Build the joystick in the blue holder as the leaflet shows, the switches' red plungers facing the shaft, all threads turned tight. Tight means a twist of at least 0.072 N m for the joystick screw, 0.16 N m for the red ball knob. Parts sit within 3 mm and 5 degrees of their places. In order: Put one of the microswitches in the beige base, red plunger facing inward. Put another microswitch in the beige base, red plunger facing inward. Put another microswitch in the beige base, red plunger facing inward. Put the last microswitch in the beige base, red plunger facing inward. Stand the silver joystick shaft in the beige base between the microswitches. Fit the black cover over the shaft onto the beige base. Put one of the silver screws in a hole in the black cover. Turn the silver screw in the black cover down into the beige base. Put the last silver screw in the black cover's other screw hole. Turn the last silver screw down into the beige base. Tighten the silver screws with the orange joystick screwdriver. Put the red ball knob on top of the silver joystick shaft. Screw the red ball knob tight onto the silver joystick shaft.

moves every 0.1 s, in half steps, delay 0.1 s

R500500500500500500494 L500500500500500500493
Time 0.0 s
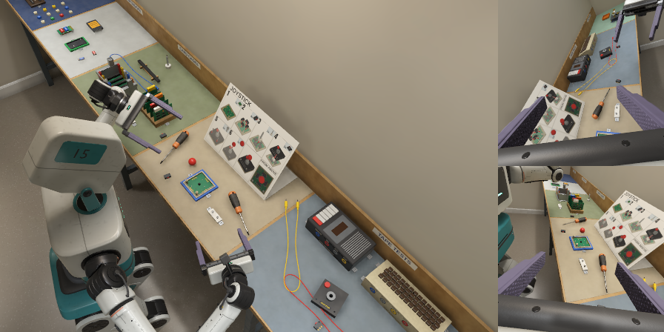C553 R490809406475545586595494531128e460822310 L447776485585544471453538420128e386805551

R501508508494504502500 L502512504498498504500
R504520520486510505481 L507534507495494512477
R505536538477520508500 L513562513492488523500
R508548551469528509476 L518586519489482533480
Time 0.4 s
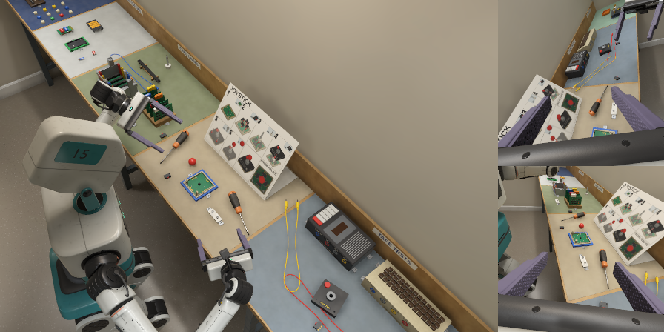C553 R491813411480552583597500524109e462821311 L449783486582550473454530417105e385807551

R509556559465534511500 L520598522489476537500
R511558561467540511487 L520604522489474537484e482504504
R511558559469542509500 L520606524491472537500e482506505
R511556559470544506487 L518604525491470537485
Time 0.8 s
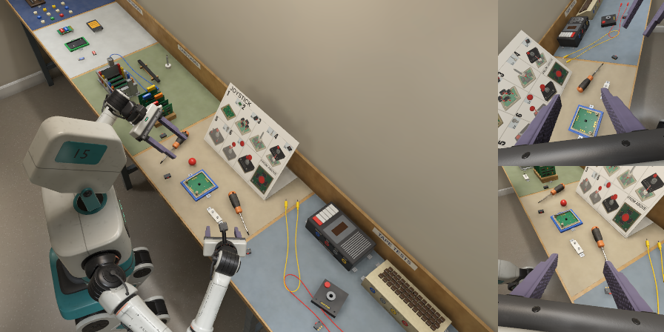C553 R493826424497571570599510495083e470820320 L453805491569570483465511407073e383810552

R513556559472546504500 L520602522493470535500
R513556559474548502487 L518598523495468533494e510504497
R511554557478548498500 L514580521498472526500e506498499
R511550555482548496495 L509556515500480518500
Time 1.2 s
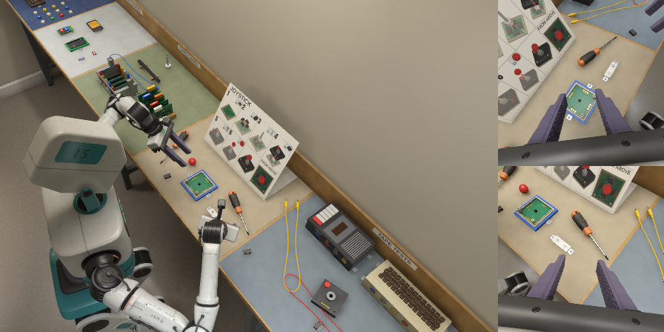C553 R495838437517584552591506459057e480819337 L457826496553584493486501401052e385811551

R510542547488542495500 L507532507499490510500
R509530535492530497500 L502514504
R504516520496518498500
R501506506498508498500
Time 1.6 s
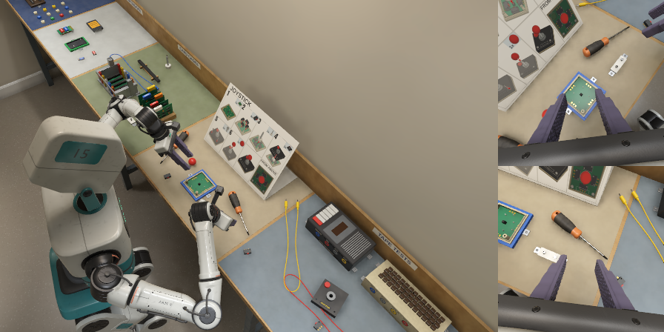C553 R497845445530587540579500439052e484819351 L458830497550587495490500400052e386813551

hold
hold
R500500500
B500500502
B500500509
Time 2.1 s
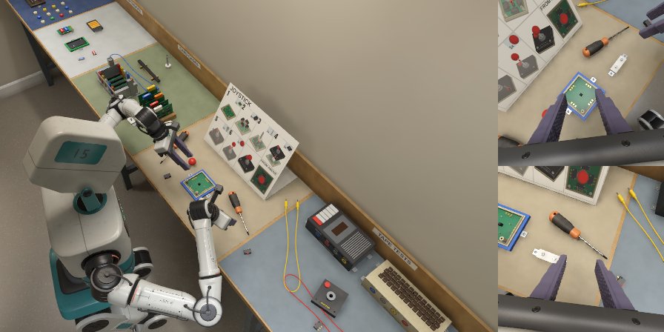C553 R497845445531587539579500438052e484819351 L458830497550587495490500400052e386813551

L500500500500498500500 B500500517
B500500526
R500500502 B500500534
L498500502 B500500542
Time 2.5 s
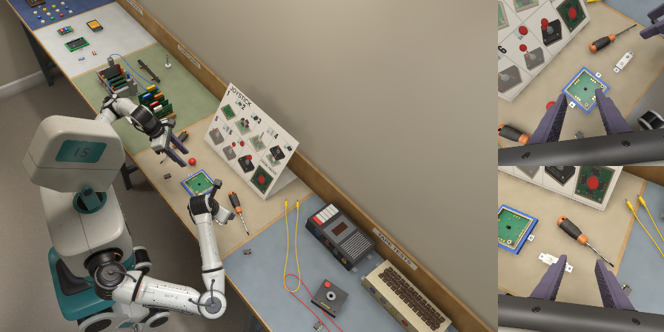C553 R495845452529587541582500443052e487819356 L453830502550587499497500400052e380812551

R498500502 B500500550
B500500557
B500500562
B500500567
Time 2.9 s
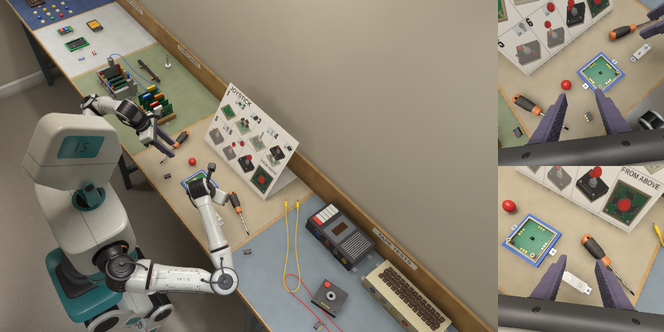C553 R486845474521587546591500459052e497819380 L436830515549587508515500401052e353812550

B500500572
B500500576
B500500578
B500500580
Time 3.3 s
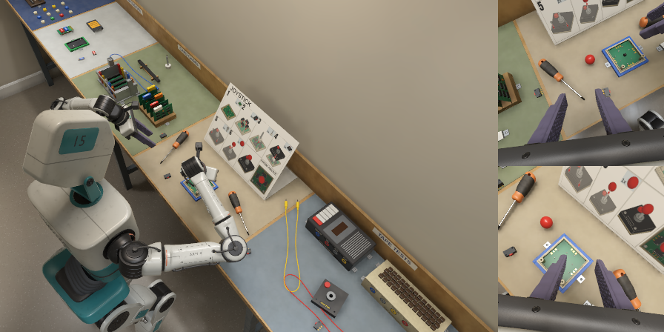C553 R470845498510587549598500481052e502819409 L412830527546587519537500407052e324812542

L498500500 B500500582
B500500582
B500500580
R500500500 B500500578
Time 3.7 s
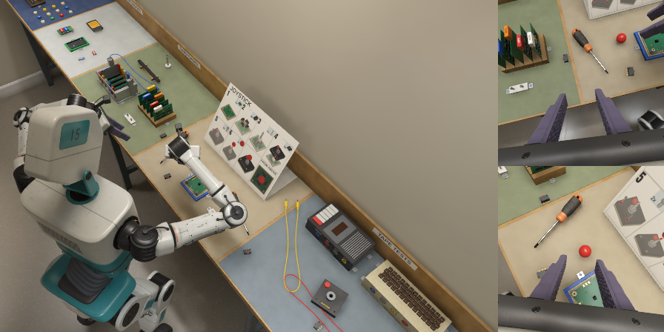C553 R447845519497587550600500506052e500819441 L383830533541587529559500419052e294812525

B500500576
B500500573
B500500568
L502500500 B500500562
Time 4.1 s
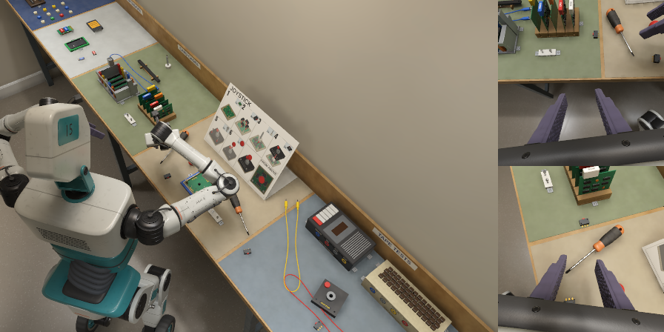C553 R426845532488587548597500525052e494819462 L360830532534587537574500433052e277812510

B500500556
B500500550
B500500543
B500500535
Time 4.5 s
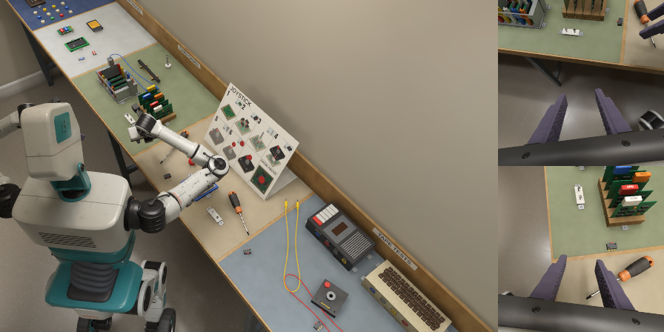C553 R404845539479587545591500542052e482819486 L340830528527587542585500447052e260812488

R502500500 B500500527
L502500500 B500500518
B500500509
R502500500 L502500502 B501500500
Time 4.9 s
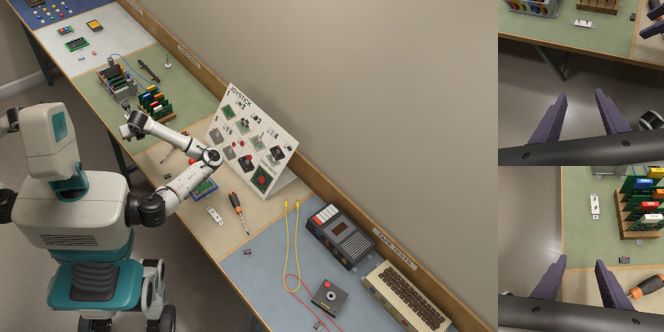C553 R397845541476587544588500548052e478819492 L334830526524587544588500452052e256812481

B503500491
B506500482
B509500472
R502500500 L502500500 B512500462
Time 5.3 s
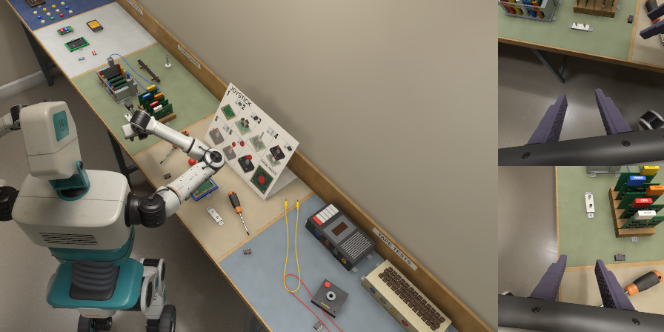C553 R403845542479587545590500543052e482819489 L339830530526587543585500448052e260812490

B515499453
L502500500500502500500 B518499446
L502500502 B520499439
B521499433
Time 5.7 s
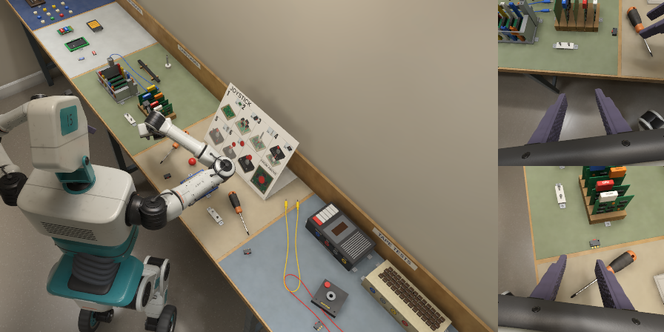C553 R424845543486587548596500528052e493819478 L359830542533587538575500434052e273812515

R502500500 L502500500 B523498428
B524498425
B525498422
B526498420
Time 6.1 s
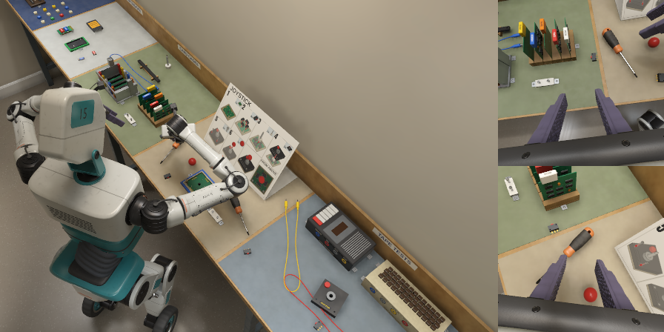C553 R449845539496587550600500509052e502819465 L385830551540587530561500421052e292812538

B526498420
B525498421
B524498423
B523499426
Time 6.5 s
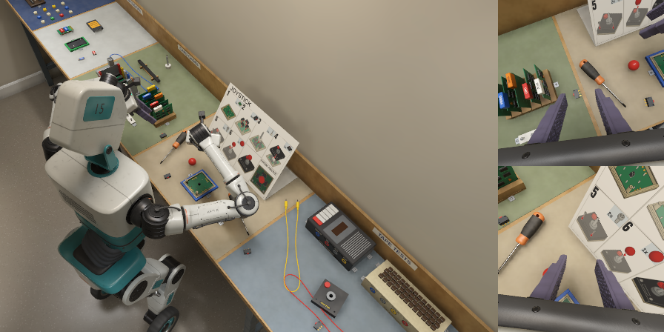C553 R481845527509586549598500481052e513819438 L422830556546587518537500407052e334812570

B522499431
B521499437
B518499444
B516499451
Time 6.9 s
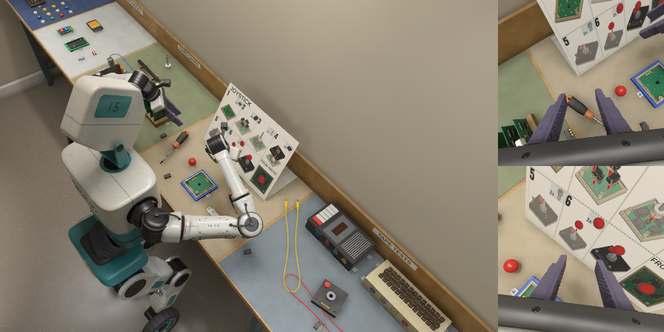C553 R499845515518586547593500464052e515819424 L447830553549587510520500402052e359812582

R498500500 B513499459
L498500500 B510500468
B507500477
B504500487
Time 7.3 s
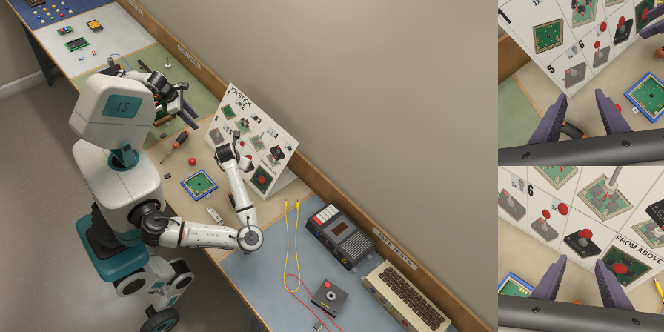C553 R511845504524587544588500453052e515819410 L463830549550587504508500400052e383812589

R498500502 L498500502
hold
hold
hold
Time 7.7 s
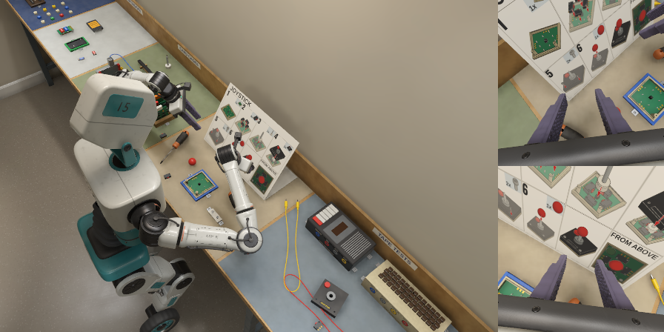C553 R511845504524587544588500453052e515819409 L464830549550587504507500400052e384813589

hold
R510500475498508504500 L498482500508496501500e516474499
R522502450497516506500 L492464501520496504500e532444497
R536504425495524508500 L482452500531504511500e535420491
R541504410495530510500 L466454503536514517500e517412491
